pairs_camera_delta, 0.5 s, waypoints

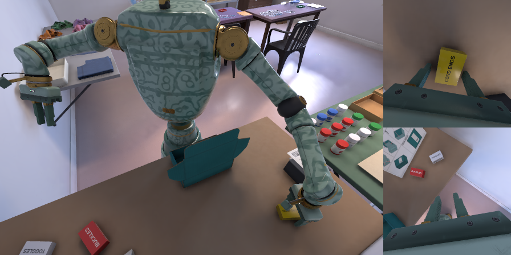R -501 -20 601, -10 95 31, -97 -16 19, 30. L 383 317 657, 4 68 73, -3 -73 68, 74. Base. Camera 723, -2 -69 -72

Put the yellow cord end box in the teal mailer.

R: position x=+0 y=+1 z=+0 | L: position x=+0 y=-1 z=-1 rotation rx=-0.3 ry=-0.3 rz=-0.3 grip=-42 | base forward=+0 left=+0 turn_left=+0.0
